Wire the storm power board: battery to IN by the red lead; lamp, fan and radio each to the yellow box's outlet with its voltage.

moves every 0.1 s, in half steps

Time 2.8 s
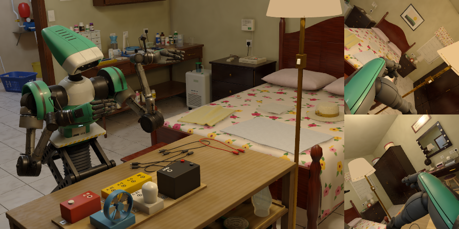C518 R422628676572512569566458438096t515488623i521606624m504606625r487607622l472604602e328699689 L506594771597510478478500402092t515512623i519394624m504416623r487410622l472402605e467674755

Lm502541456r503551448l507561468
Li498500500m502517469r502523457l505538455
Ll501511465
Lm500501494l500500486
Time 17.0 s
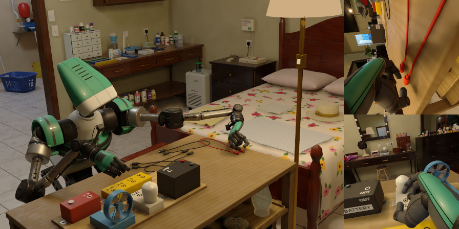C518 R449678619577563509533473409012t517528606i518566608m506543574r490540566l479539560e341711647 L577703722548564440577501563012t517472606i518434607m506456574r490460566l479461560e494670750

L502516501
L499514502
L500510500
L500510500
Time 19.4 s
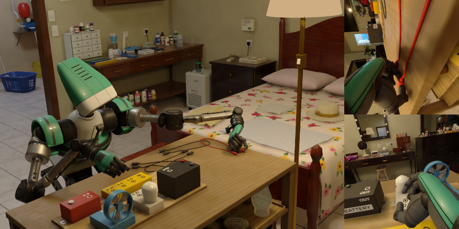C518 R449678619577563509533473409012t517528606i518566608m506543574r490540566l479539560e341711647 L577706722548564441577501564002t517466606i519441607m506456569r490460561l479460555e494672750

hold
L503506502m500500497r500499497l500499498
L503490502
L500472500500498500500t503482489m500500497l500499498
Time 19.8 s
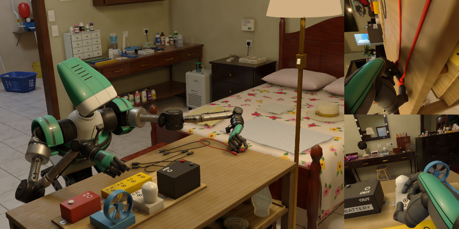C518 R449678619577563509533473409012t517528606i518566608m506543574r490540566l479539560e341711647 L577706722548565441577500564002t517466606i519441608m506456565r490459557l479459552e494672750

L493452490500494503500t503483490i503517489m500499498r499499499e487468476
L481444479503488507500t502488493i502513492m500499498r499499499e476462458
L471446465506480512500t501491495i501510495l500499499
L464452457508472516500m500499499r500499499
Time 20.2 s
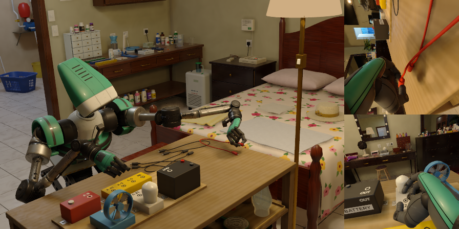C518 R449678619577563509533473409012t517528606i518566608m506543574r490540566l479539560e341711647 L574696718550568446571503570003t518466606i518442608m506455562r490458556l478459551e490665742

L457458450506468519500r500498499
L455462446503466520500t501488494i502511494
L453464442501466520500t502486492i503513492m500500501e435472437
L451466441501468520500t501485491i503515491e432474444
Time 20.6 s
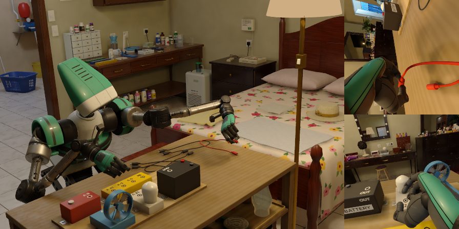C518 R449678619577563509533473409012t517528606i518566608m506543574r490540566l479539560e341711647 L566689709552575459554508584003t518466606i518442608m506454562r490457555l478458550e477659727

L448466439498470520500t502483490i504517489e430478450
L446468438497470522500t502481489i504518488e431482456
L444470434494470523500e428486459
L447472436494472523500t502481488e433486467
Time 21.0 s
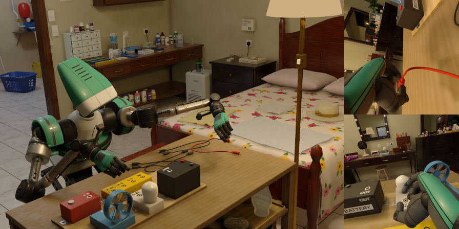C518 R449678619577564509533473409012t517528606i518566608m506543574r490540566l479539560e341711647 L554681695547583469529518594003t518466606i518442608m506455563r490457555l478458550e462656717

L459478451493480517500
L471486468494488513500t502483490i504517489
L482490480496490509500t501487493i502513492m500500499
L490488486494488508500t501492495i502509495e498556486
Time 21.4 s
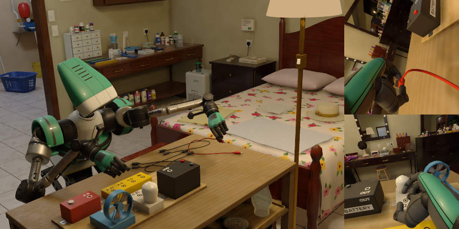C518 R449678619577563509533473409012t517528606i518566608m506543574r490540566l479539560e341711647 L547678687542586470517525595003t518466607i519442608m506455563r490457555l478458550e454654714

L484488481494492508500e506598485
L475496470496496509500t502491496i496509494e501584488
L467488457494490515500t503489494i500512492e495570494
L453478445488484524500t503488494i502513492e493576495
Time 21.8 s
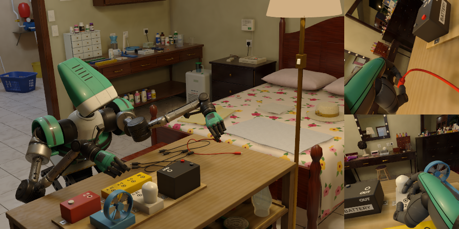C518 R450678619577564509533473409012t517528606i518566608m506543574r490540566l479539560e341711647 L543676682538588470509529595003t517466606i518442608m506455562r490457555l478458550e454670711

L442478432486484530500t502491495i502510494e493570500
L442480430486486534500t501489494i502512493e492552501
L444478431487488535500t501487493i502513492e493532503
L446482435489490536500t501485492i503515491m500500501e494522501
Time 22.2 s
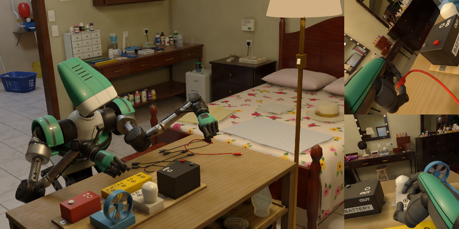C518 R449678619577563509533473409012t517528606i518566608m506543574r490540566l479539560e341711647 L530671666519592465489537592003t518466606i518442608m506455562r490457555l478458550e452682711

L449484437491490537500t502483490i504516489e497512500
L451486438492492539500t502481489i503518488e500508500
L453488442495494538500e503506502
L454490443498494538500e508502503
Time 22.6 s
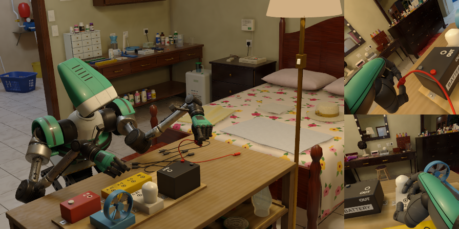C518 R449678619577564509533473409012t517528606i518566608m506543574r490540566l479539560e341711647 L518669653497592462474536589003t517466606i519442608m506455563r490457555l478458550e452683711

L456490444498494538500i503518487e509500504
L456492447500494539500t503484491i503516489e514498505
L460496450502494538500t503482489i503518487e515496506
L461498451505494538500e517494507
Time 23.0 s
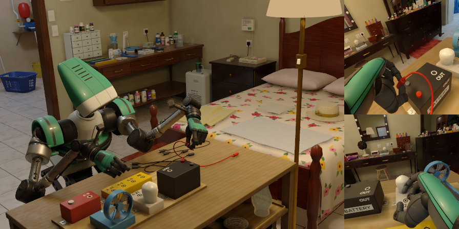C518 R449678619577563509533473409012t517528606i518566608m506543574r490540566l479539560e341711647 L509667643476589462463528588002t517466606i518442608m506455563r490457555l478458550e455683712

L463502452506494536500e515490506
L463506455509494536500e514486505
L467508460509494533500e512488504
L473512466509494529500e510494507
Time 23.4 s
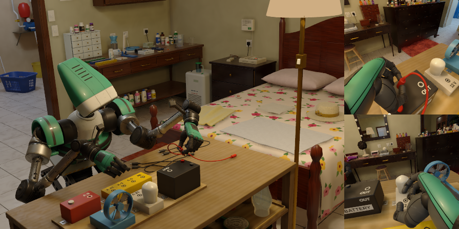C518 R449678619577563509533473409012t517528606i518566608m506543574r490540566l479539560e341711647 L500668632453581466453509588002t517466606i519442608m506455563r490457555l478458550e458680714

L478518475507494522500t503483490i504517488e509504504
L484522481504496515500t502487493i502513491m500500499e505512506
L488520489t502492496i502509494e502514504
Lt501493497e500508503
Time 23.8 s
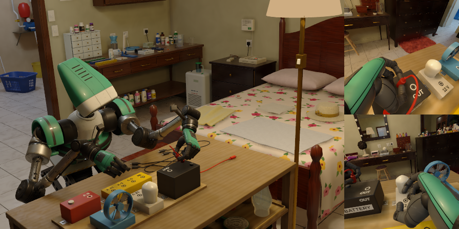C518 R449678619577563509533473409012t517528606i518566608m506543574r490540566l479539560e341711647 L496673628444577468450500586002t517465605i522443608m506455562r490457555l478458550e460681715

hold
hold
L483502490499498509500
L465504480497498518500e492514497
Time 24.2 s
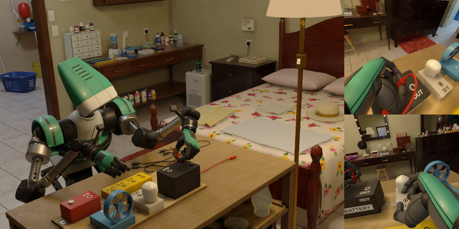C518 R449678619577563509533473409012t517528606i518566608m506543574r490540566l479539560e341711647 L495673627443575467449500586002t517466606i519442608m506455562r490457555l478458550e459682714

L460506477499498519500e499518502
L468506483498500516500e502516504
L478506489499500512500t502491496i501509495m500500501e500514503
L485508494500500507500e500514503
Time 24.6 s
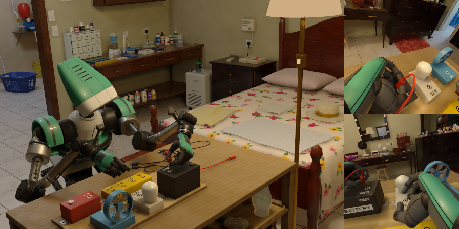C518 R449678619577563509533473409012t517528606i518566608m506543574r490540566l479539560e341711647 L488674623435568466449495586002t517466606i519442608m506455562r490457555l478458550e459685715

L491508496499500504500e502512504
L495506497e503510507
L498504499499500502500e504508505
L499504502e505508503
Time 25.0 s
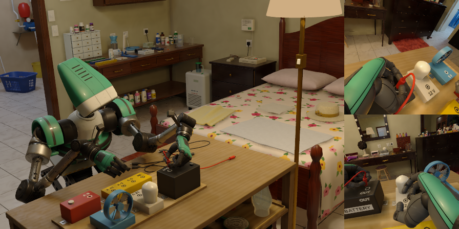C518 R449678619577563509533473409012t517528606i518566608m506543574r490540566l479539560e341711647 L486676623434566466449494586002t517466606i518442608m506455563r490457555l478458550e460687715

Le503504502
hold
hold
hold
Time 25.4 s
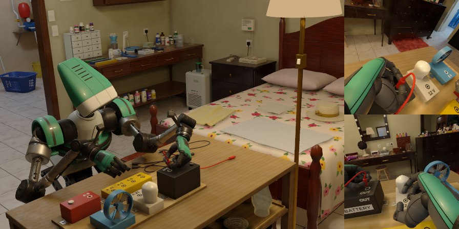C518 R449678619577563509533473409012t517528606i518566608m506543574r490540566l479539560e341711647 L486676623433566466449494586002t517466606i518442608m506455563r490457555l478458550e460688716

L501500498494500498500
L500500497490500497500e503518507
L500500497491502499500
hold
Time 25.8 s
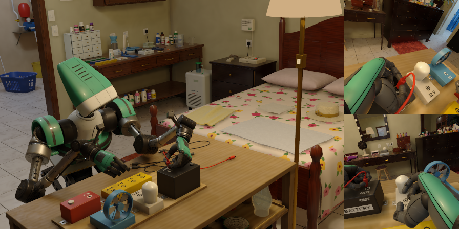C518 R449678619577563509533473409012t517528606i518566608m506543574r490540566l479539560e341711647 L487676622434565463449498586002t517466606i518442608m506455563r490457555l478458550e461690717

hold
L497498500
hold
hold
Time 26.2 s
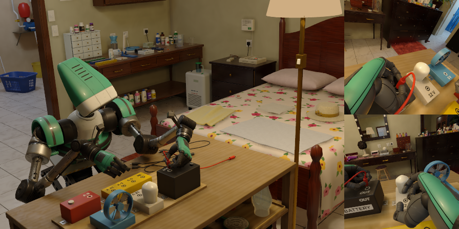C518 R449678619577563509533473409012t517528606i518566608m506543574r490540566l479539560e341711647 L486676622434565463450499587002t517466606i518442608m506455563r490457555l478458550e461690717

hold
hold
L498502499e508508506
L498506499e510512507
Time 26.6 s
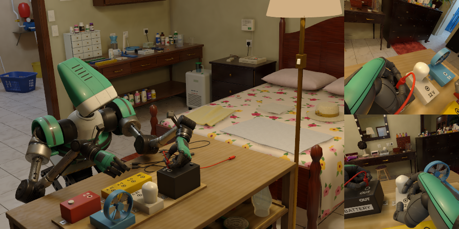C518 R449678619577563509533473409012t517528606i518566608m506543574r490540566l479539560e341711647 L486677622434565463450499587002t517466606i518442608m506455563r490457555l478458550e461690717

L500510500e509512509
L500506500e507508507
L499504502t501490496i502510495e507508507
L500506500t501491496e507508507
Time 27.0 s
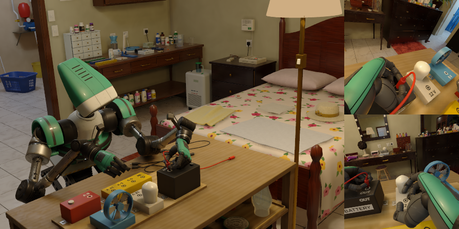C518 R449678620577563509533473409012t517528606i518566608m506543574r490540566l479539560e341711647 L486678622434565462450499586002t517465606i518442608m506455563r490457555l478458550e463692718

L503506502t501490496e509506509
L504506505t501488494i502512493e510506510
L505504506t502486493i503514492e510506510
L507506507t502484492i503516491e510506510
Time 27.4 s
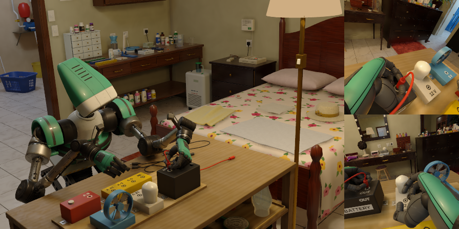C518 R449678619577563509533473409012t517528606i518566608m506543574r490540566l479539560e341711647 L487678622434565463450499587002t517465606i518442608m506455563r490457555l478458550e465693720

Lt503483490i504517489
L507506505t502481489i504519487
hold
hold
